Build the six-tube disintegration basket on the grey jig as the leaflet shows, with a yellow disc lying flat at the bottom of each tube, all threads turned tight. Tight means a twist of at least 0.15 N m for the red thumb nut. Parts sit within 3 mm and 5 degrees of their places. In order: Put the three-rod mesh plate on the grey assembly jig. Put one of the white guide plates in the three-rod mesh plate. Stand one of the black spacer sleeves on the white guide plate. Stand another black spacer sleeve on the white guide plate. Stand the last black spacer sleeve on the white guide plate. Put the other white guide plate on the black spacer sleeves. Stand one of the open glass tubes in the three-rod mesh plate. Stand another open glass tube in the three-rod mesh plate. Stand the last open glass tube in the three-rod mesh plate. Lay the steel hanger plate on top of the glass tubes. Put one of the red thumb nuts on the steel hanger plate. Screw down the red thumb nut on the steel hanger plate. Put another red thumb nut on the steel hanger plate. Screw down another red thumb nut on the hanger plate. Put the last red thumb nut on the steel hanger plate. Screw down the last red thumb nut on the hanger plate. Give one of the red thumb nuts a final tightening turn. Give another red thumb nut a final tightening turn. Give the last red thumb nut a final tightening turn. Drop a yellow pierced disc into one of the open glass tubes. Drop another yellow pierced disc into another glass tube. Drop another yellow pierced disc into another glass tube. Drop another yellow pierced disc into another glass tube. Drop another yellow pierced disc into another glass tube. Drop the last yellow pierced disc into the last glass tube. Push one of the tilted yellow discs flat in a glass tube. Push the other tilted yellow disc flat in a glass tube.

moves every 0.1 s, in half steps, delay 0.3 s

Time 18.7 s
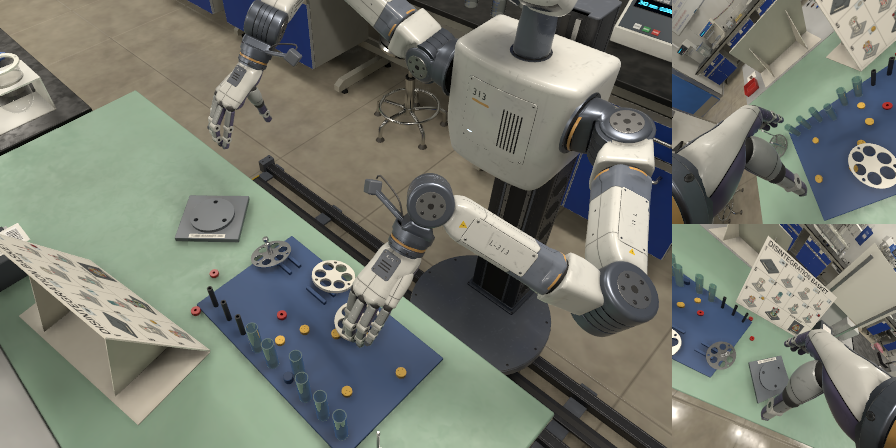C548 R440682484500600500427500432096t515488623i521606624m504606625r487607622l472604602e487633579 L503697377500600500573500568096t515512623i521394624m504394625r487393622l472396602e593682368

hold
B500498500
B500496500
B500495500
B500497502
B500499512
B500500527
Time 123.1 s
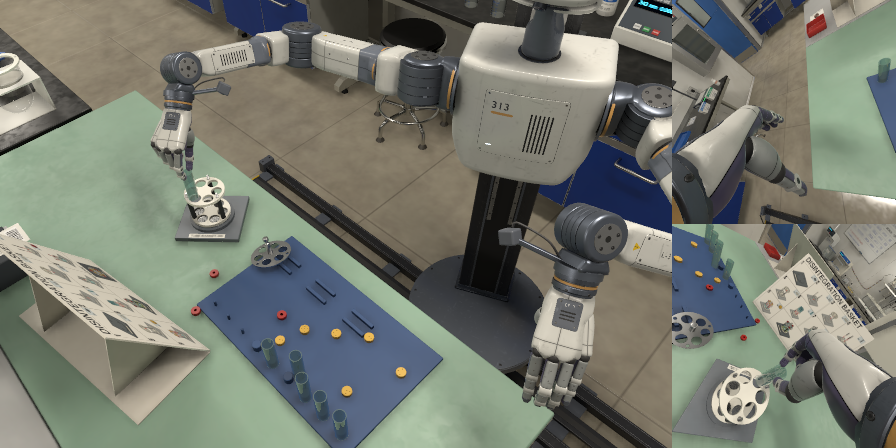C548 R402706480496600492479491403009t514530624i515564625m506545563r490543556l478542551e468676558 L564697350500600500537500593096t515512623i521394624m504394625r487393622l472396602e649682380

R500508500
R500506500
R500506500
R500508500
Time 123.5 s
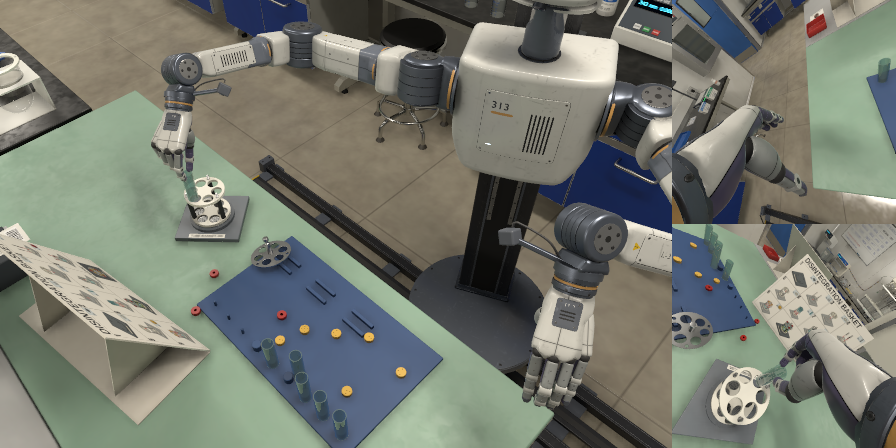C548 R402707480496599490479490403009t514530624i515564625m506545563r490543556l478542551e469677559 L564697350500600500537500593096t515512623i521394624m504394625r487393622l472396602e649682380

R500500500
Rt502511497
hold
hold
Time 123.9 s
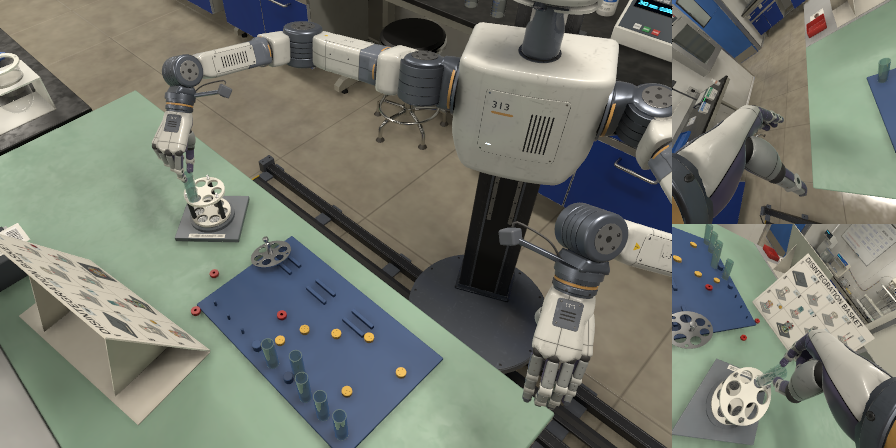C548 R402708480496599490479490403009t514530623i515564625m506545563r490543556l478542551e469677559 L564697350500600500537500593096t515512623i521394624m504394625r487393622l472396602e649682380

hold
hold
R500494500
R500488500
hold
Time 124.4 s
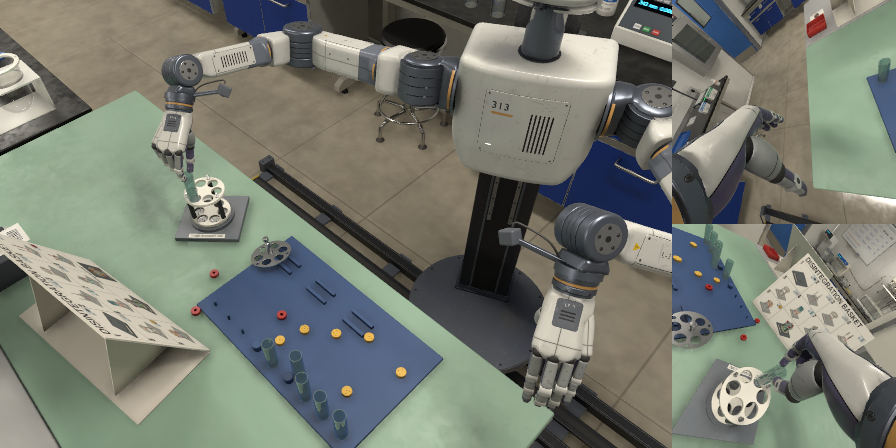C548 R402707480496599490479490403009t515530623i515564625m506545563r490543556l478542551e469677559 L564697350500600500537500593096t515512623i521394624m504394625r487393622l472396602e649682380

hold
R500498500
hold
hold
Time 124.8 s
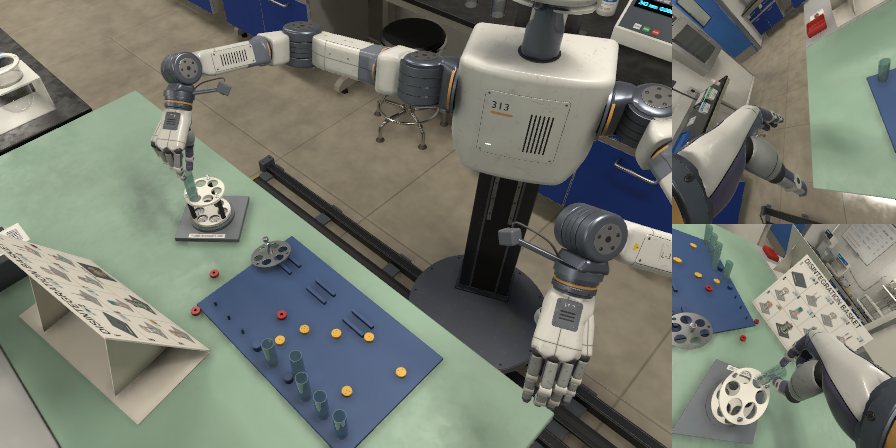C548 R402706480496599490479490403009t515530623i515564625m506545563r490543556l478542551e469677559 L564697350500600500537500593096t515512623i521394624m504394625r487393622l472396602e649682380

R500500498500500502500
hold
R498504498
R498506500
R500510500
R500510500
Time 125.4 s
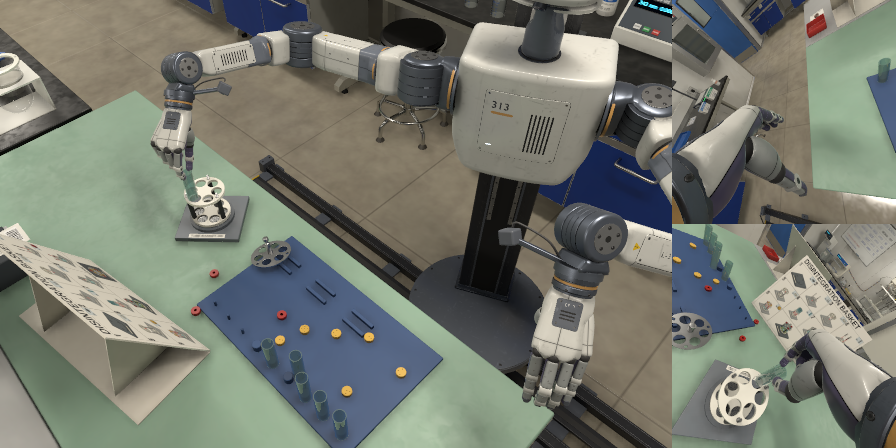C548 R402706480495599490479490403009t515530623i515564625m506545563r490543556l478542551e469677559 L564697350500600500537500593096t515512623i521394624m504394625r487393622l472396602e649682380

R500510500
R500510500
R500500500
hold
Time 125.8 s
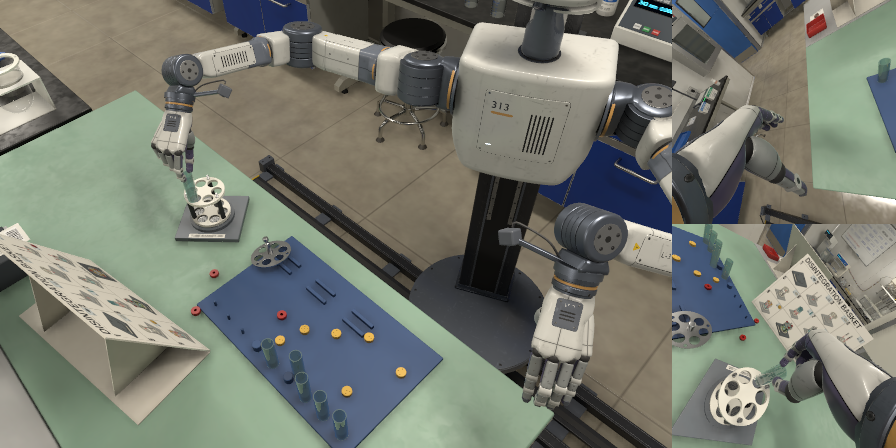C548 R402707480495599490479490403009t515530623i515564625m506545563r490543556l478542551e469677559 L564697350500600500537500593096t515512623i521394624m504394625r487393622l472396602e649682380

hold
hold
hold
hold
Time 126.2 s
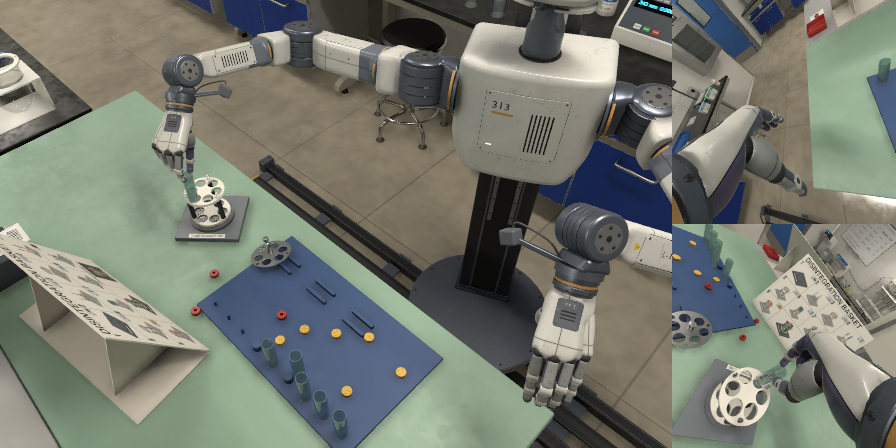C548 R402707480495599490479489403009t515530624i515564625m506545563r490543556l478542551e469677559 L564697350500600500537500593096t515512623i521394624m504394625r487393622l472396602e649682380

R500494500
R500488500
R500488500
hold
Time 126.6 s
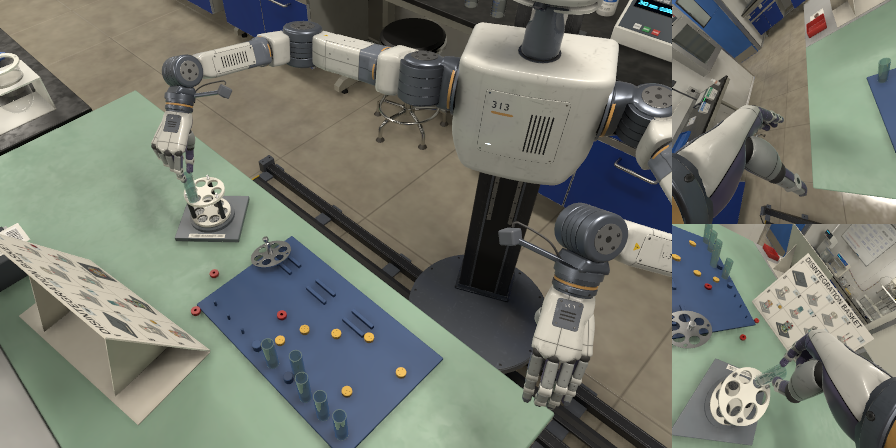C548 R402707480495599490479490403009t515530624i515564625m506545563r490543556l478542551e469677559 L564697350500600500537500593096t515512623i521394624m504394625r487393622l472396602e649682380

hold
hold
hold
R502500502
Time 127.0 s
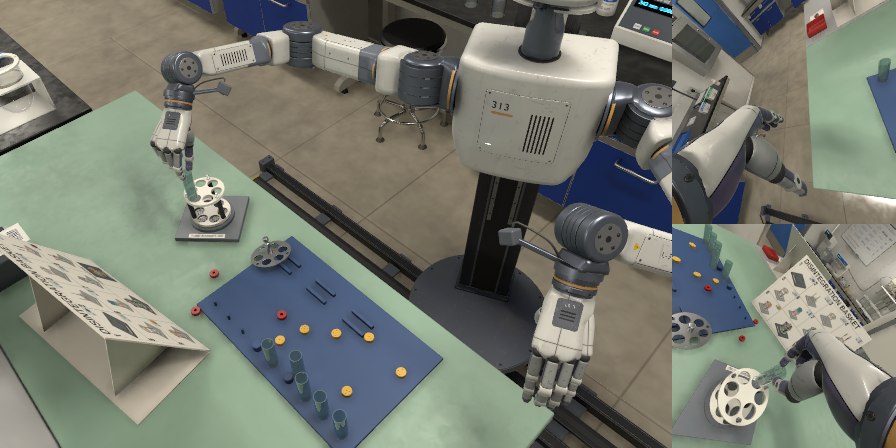C548 R402706480495599490479490403009t515530624i515564625m506545563r490543556l478542551e469676559 L564697350500600500537500593096t515512623i521394624m504394625r487393622l472396602e649682380

R504500502
R504502502
R502506502
R500508502
R500508500
R500508500
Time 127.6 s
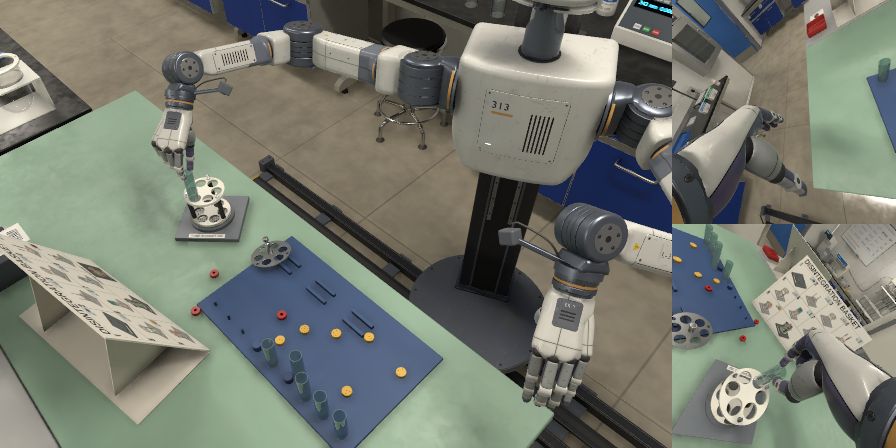C548 R403706480495599490479489403009t515530624i515564625m506545563r490543556l478542551e469676559 L564697350500600500537500593096t515512623i521394624m504394625r487393622l472396602e649682380

R500508500t500511497
R500508500
R500500500
hold
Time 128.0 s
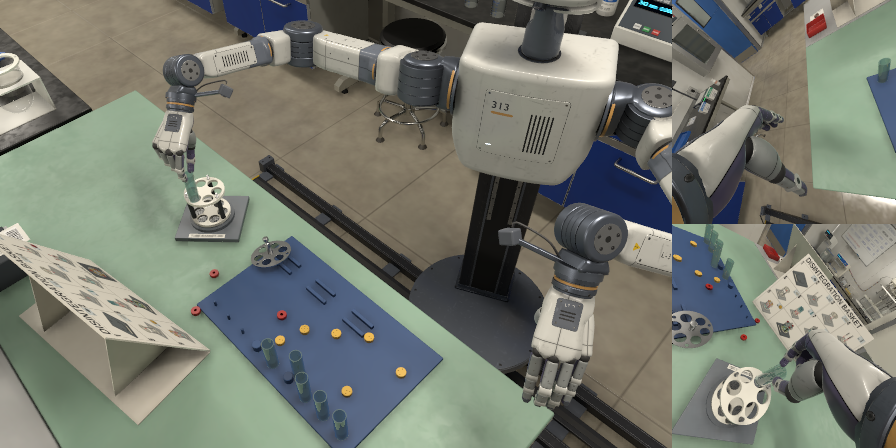C548 R403708480495599490479489403009t515530624i515564625m506545563r490543556l478542551e469677559 L564697350500600500537500593096t515512623i521394624m504394625r487393622l472396602e649682380

hold
hold
hold
hold
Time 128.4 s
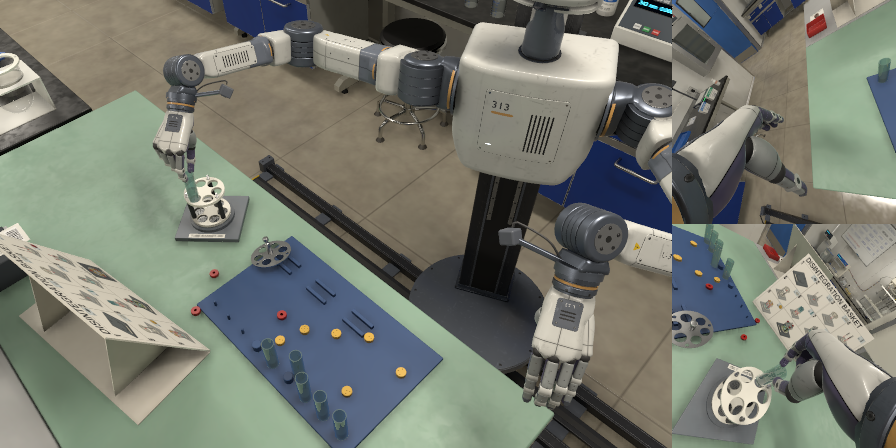C548 R403708480495599490479490403009t515530624i515564625m506545563r490543556l478542551e469677559 L564697350500600500537500593096t515512623i521394624m504394625r487393622l472396602e649682380

R500494500
R500488500
R500488500
hold
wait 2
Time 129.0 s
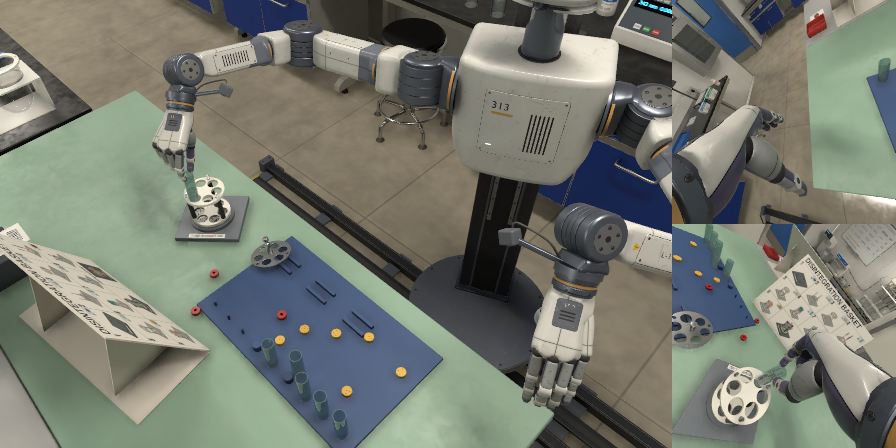C548 R403707480495599490479489403009t514530624i515564625m506545563r490543556l478542551e469676559 L564697350500600500537500593096t515512623i521394624m504394625r487393622l472396602e649682380

hold
R498500496
R498502496
R498506496
R500510500
R500510500
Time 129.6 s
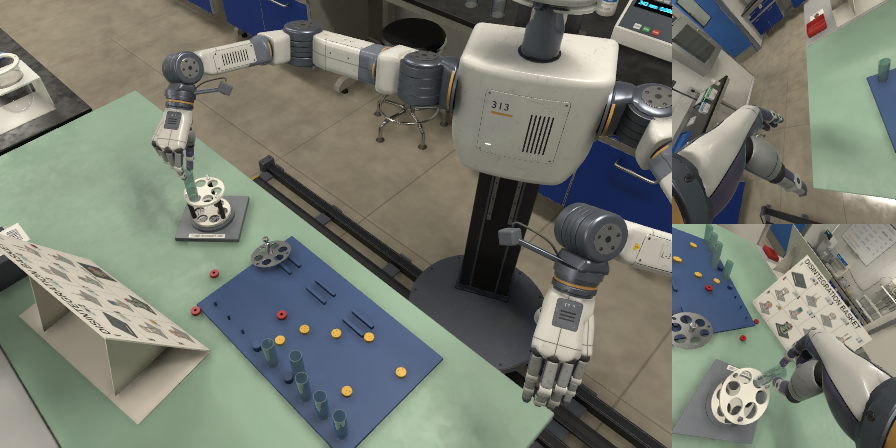C548 R402706480495599490479489403009t514530624i515564625m506545563r490543556l478542551e469676559 L564697350500600500537500593096t515512623i521394624m504394625r487393622l472396602e649682380

R500510500
R500510500
R500500500
hold
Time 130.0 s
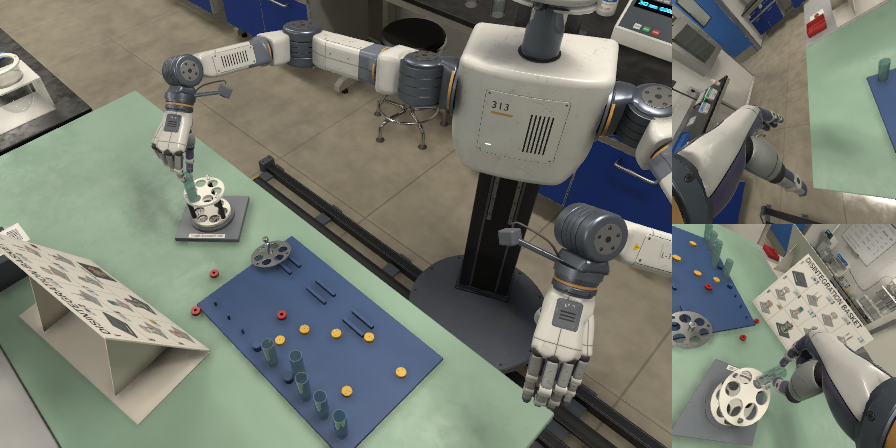C548 R402707480495599490479490403009t514530624i515564625m506545563r490543556l478542551e469676559 L564697350500600500537500593096t515512623i521394624m504394625r487393622l472396602e649682380

hold
hold
hold
hold
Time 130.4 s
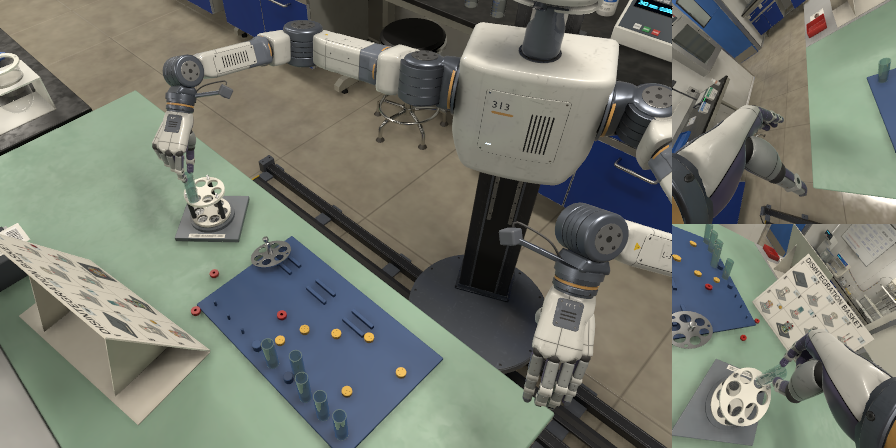C548 R402708480495599490479489403009t514530624i515564625m506545563r490543556l478542551e469676559 L564697350500600500537500593096t515512623i521394624m504394625r487393622l472396602e649682380

R500494500
R500488500
R500488500
hold
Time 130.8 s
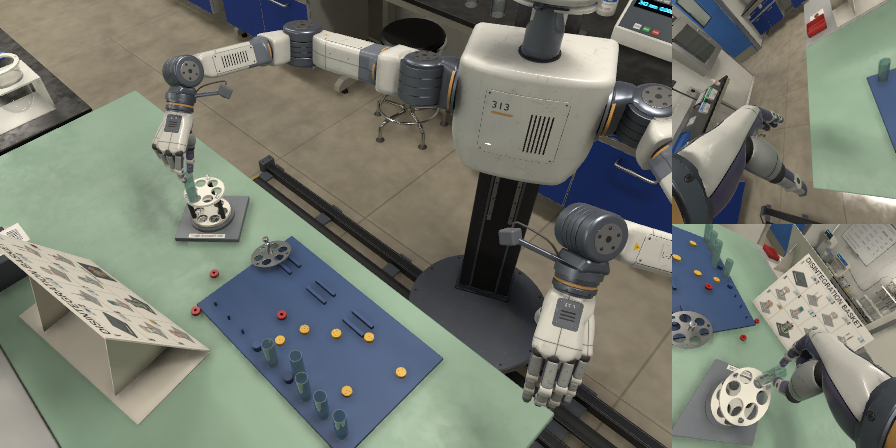C548 R402708480495599490479490403009t514530624i515564625m506545563r490543556l478542551e469676559 L564697350500600500537500593096t515512623i521394624m504394625r487393622l472396602e649682380

hold
hold
hold
R500500504
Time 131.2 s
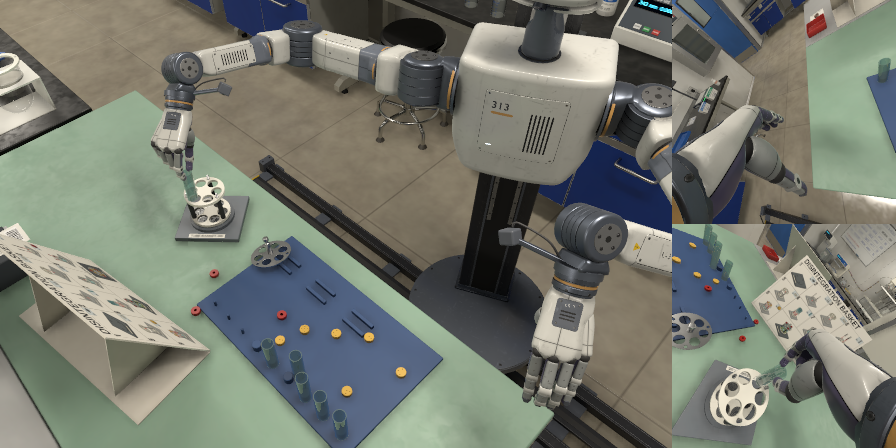C548 R402706480495599490479490403009t514530624i515564625m506545563r490543556l478542551e469676559 L564697350500600500537500593096t515512623i521394624m504394625r487393622l472396602e649682380

hold
R500504504
R500508502
R500510500
R500508500t502512497
R500506500
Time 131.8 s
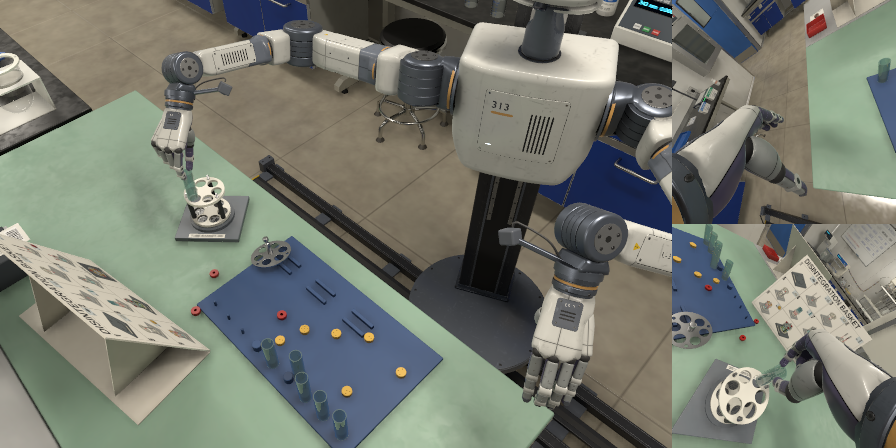C548 R402706481495599490479489403009t514530624i515564625m506545563r490543556l478542551e469676559 L564697350500600500537500593096t515512623i521394624m504394625r487393622l472396602e649682380

R500506500
R500500500
hold
hold
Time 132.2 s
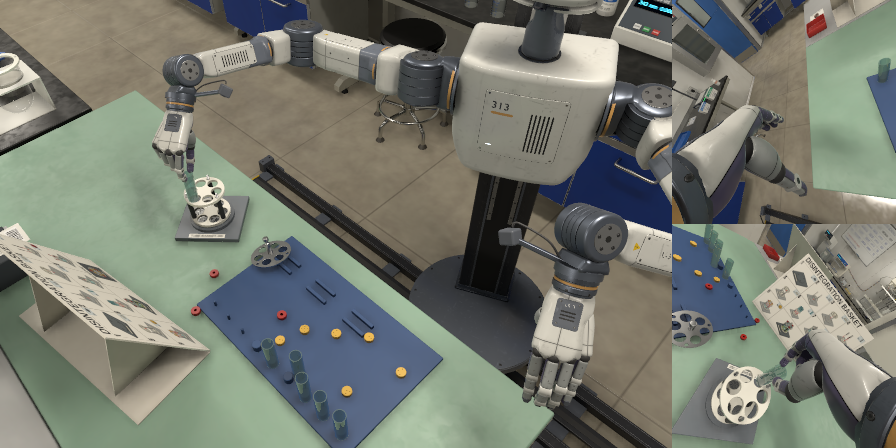C548 R402708481495599490479489403009t515530624i515564625m506545563r490543556l478542551e469676559 L564697350500600500537500593096t515512623i521394624m504394625r487393622l472396602e649682380

hold
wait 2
R498494500
R498488500
hold
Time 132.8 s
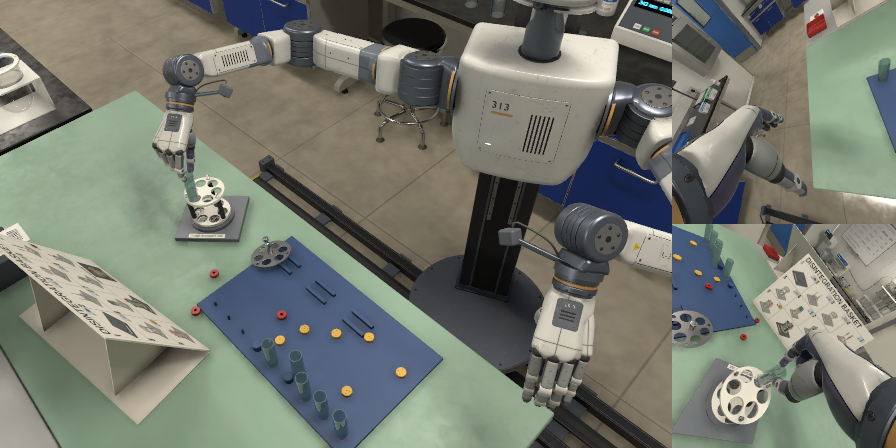C548 R402707481495599490479490403009t515530624i515564625m506545563r490543556l478542551e469676559 L564697350500600500537500593096t515512623i521394624m504394625r487393622l472396602e649682380

hold
hold
hold
R502500498
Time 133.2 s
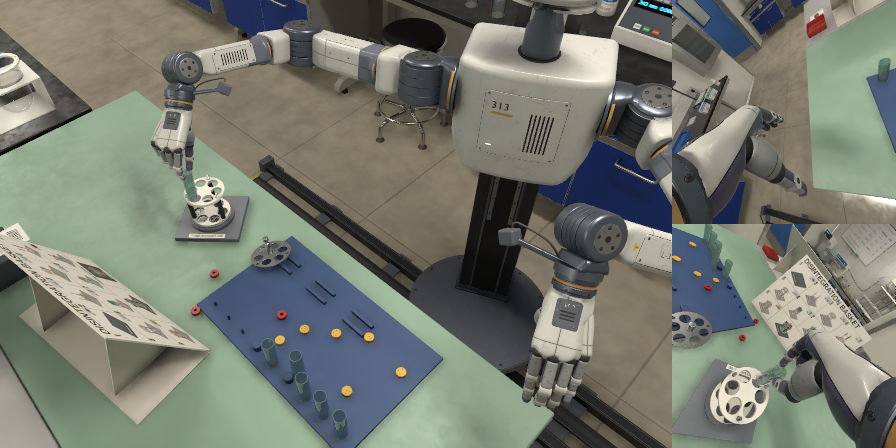C548 R402706481495599490479489403009t515530624i515564625m506545563r490543556l478542551e469676559 L564697350500600500537500593096t515512623i521394624m504394625r487393622l472396602e649682380

R504500498500500498500
R502504498
R500508500
R500510500
R500510500
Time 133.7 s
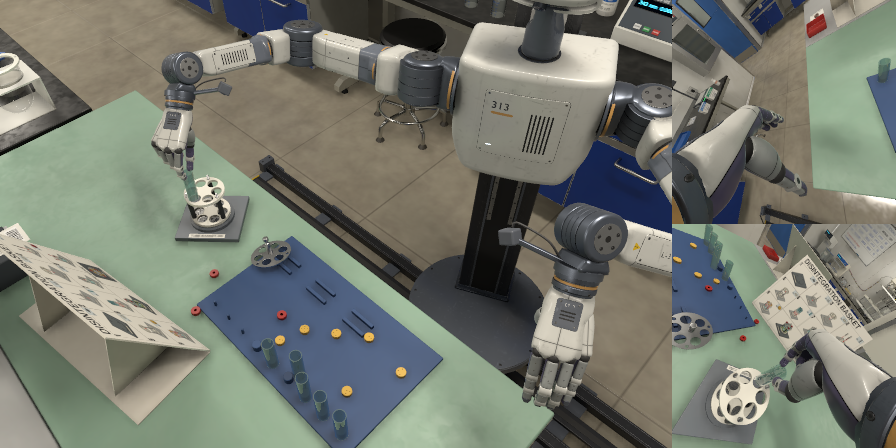C548 R403706480496599490479490403009t515530624i515564625m506545563r490543556l478542551e469676559 L564697350500600500537500593096t515512623i521394624m504394625r487393622l472396602e649682380

R500510500
R500510500
R500498500
hold
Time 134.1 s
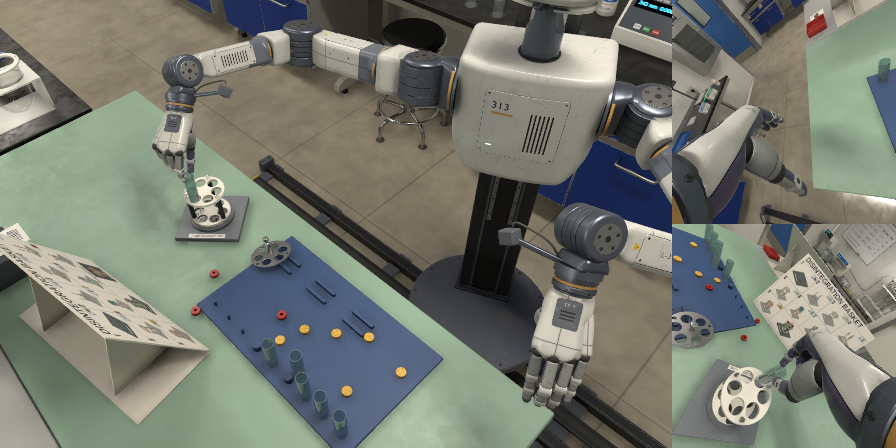C548 R403708480496599490479490403009t515530624i515564625m506545563r490543556l478542551e469676559 L564697350500600500537500593096t515512623i521394624m504394625r487393622l472396602e649682380

hold
hold
hold
hold
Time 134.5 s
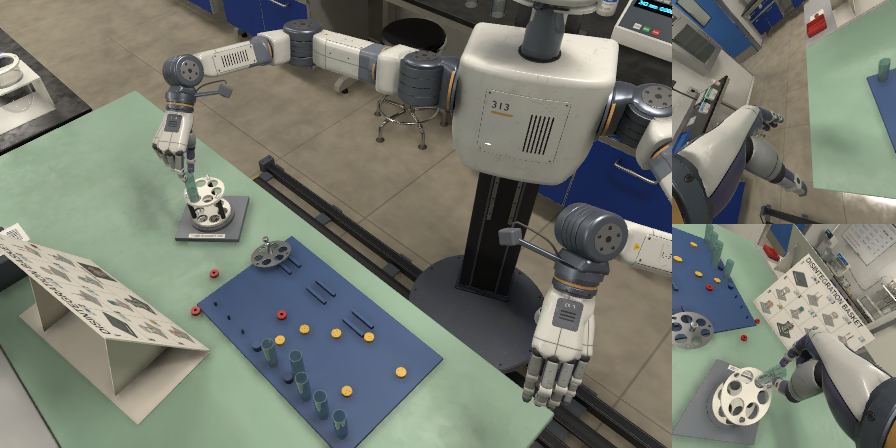C548 R403708480496599490479490403009t515530624i515564625m506545563r490543556l478542551e469676559 L564697350500600500537500593096t515512623i521394624m504394625r487393622l472396602e649682380

hold
R500494500
R500488500
R500488500
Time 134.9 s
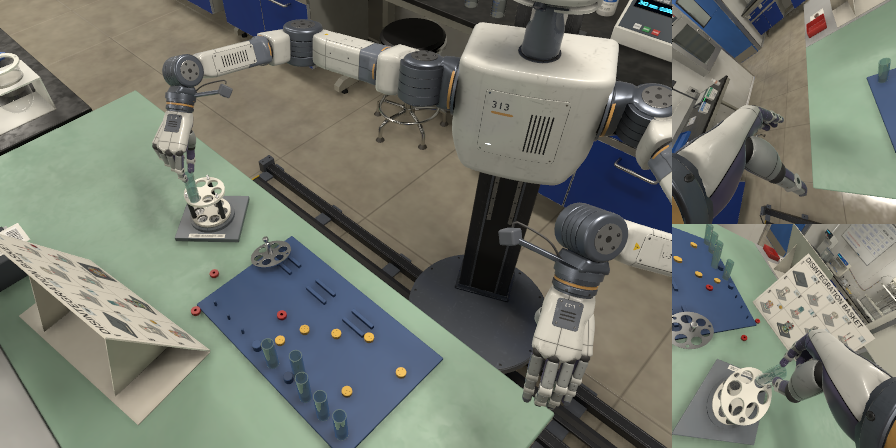C548 R403708480496599490479490403009t515530624i515564625m506545563r490543556l478542551e469676559 L564697350500600500537500593096t515512623i521394624m504394625r487393622l472396602e649682380

hold
hold
hold
R498500500
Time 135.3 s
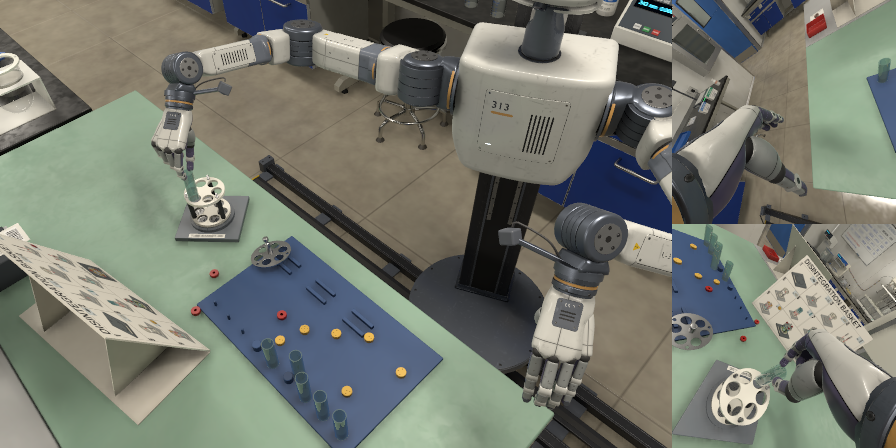C548 R403706480496599490479490403009t515530624i515564625m506545563r490543556l478542551e469676559 L564697350500600500537500593096t515512623i521394624m504394625r487393622l472396602e649682380

R496500500500500502500
R496502502
R498506502
R500508500
R500508500
R500508500
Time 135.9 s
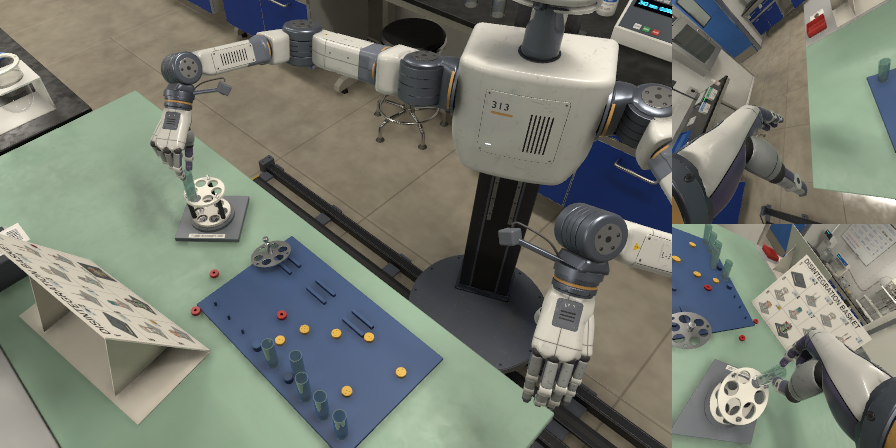C548 R402706480495599490479490403009t515530624i515564625m506545563r490543556l478542551e469676559 L564697350500600500537500593096t515512623i521394624m504394625r487393622l472396602e649682380

R500508500
R500500500
hold
hold
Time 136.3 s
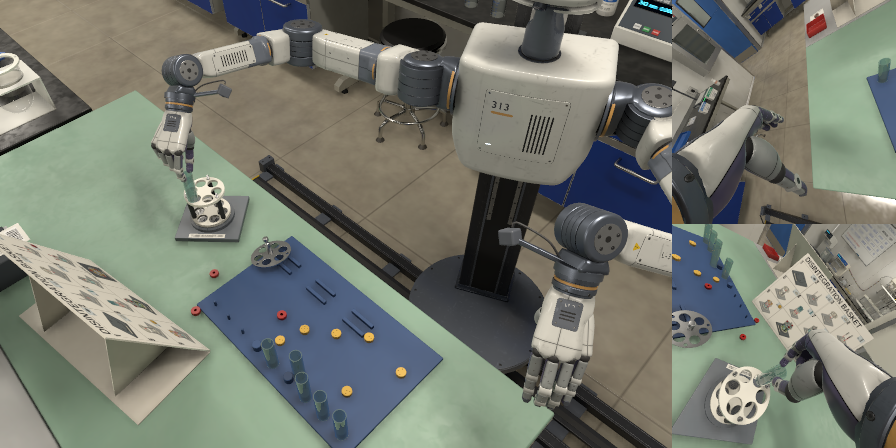C548 R402708480495599490479489403009t515530624i515564625m506545563r490543556l478542551e469676559 L564697350500600500537500593096t515512623i521394624m504394625r487393622l472396602e649682380

hold
hold
hold
R500494500
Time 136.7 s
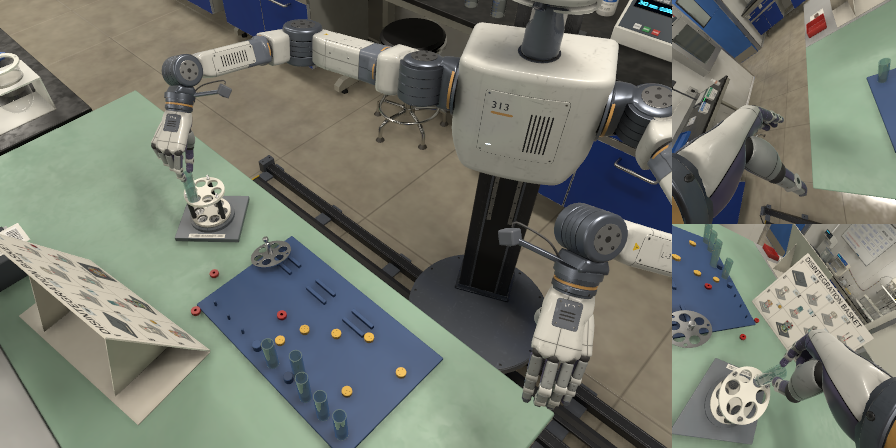C548 R402707480495599490479490403009t515530624i515564625m506545563r490543556l478542551e469676559 L564697350500600500537500593096t515512623i521394624m504394625r487393622l472396602e649682380

R500488500
hold
hold
hold
R500482498
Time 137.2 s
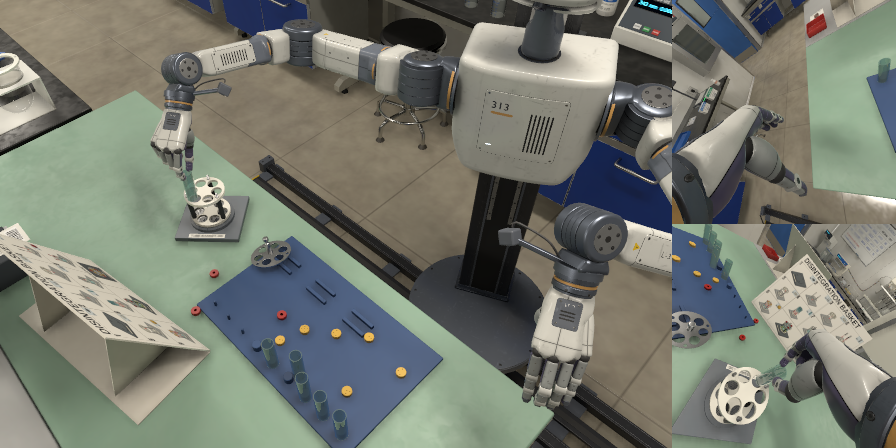C548 R402706480495599490479489403009t515530624i515564625m506545563r490543556l478542551e469676559 L564697350500600500537500593096t515512623i521394624m504394625r487393622l472396602e649682380

R504466492t500512497i502489498
R517466469
R534482445
R549504420
R558520402
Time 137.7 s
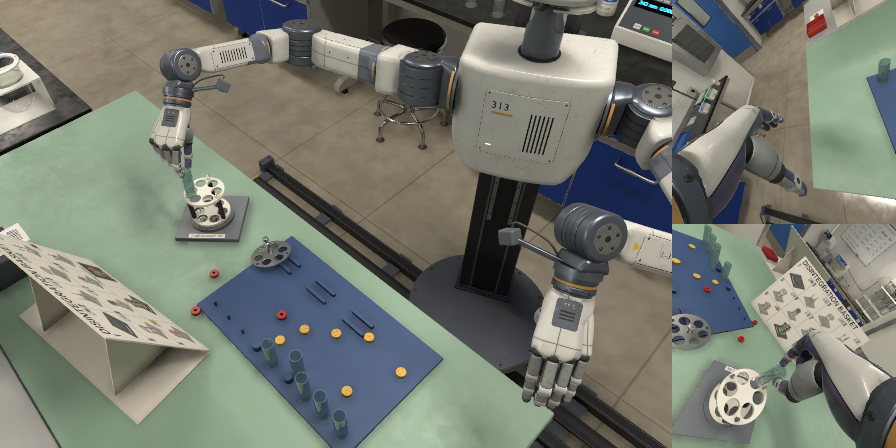C548 R402702479495599490479489403009t515530624i516564625m506545563r490543556l478542551e468675558 L564697350500600500537500593096t515512623i521394624m504394625r487393622l472396602e649682380

R564532394
R566538394
R566546394
R562550398498500500500
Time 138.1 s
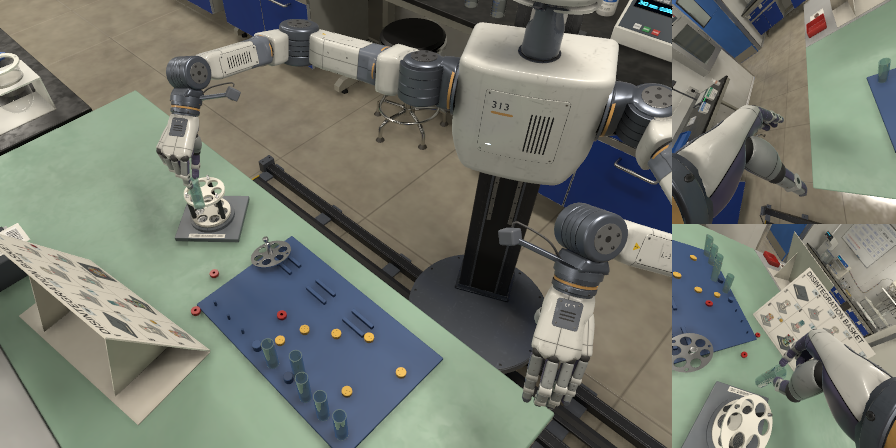C548 R410702466495599491479490403009t514531624i516565626m506545563r490543556l478542551e466674556 L564697350500600500537500593096t515512623i521394624m504394625r487393622l472396602e649682380

R557556404
R549560416
R536564443
R521562469t503511497i501488496
